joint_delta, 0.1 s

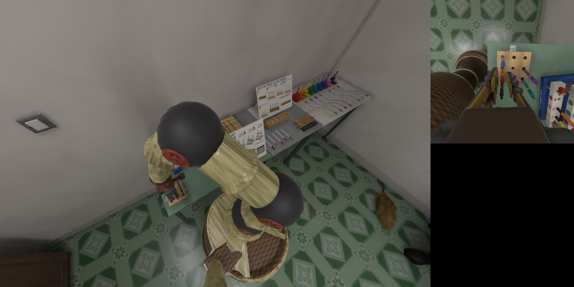R joints -32 -2 46 114 3 21 -60, 355 212 134, 2 3 -100, 100 0 2, 19. Torso joints 249. Camera 34 153 969, 47 -33 -82, -58 -82 0

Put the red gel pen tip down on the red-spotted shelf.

R501499500501500500499490
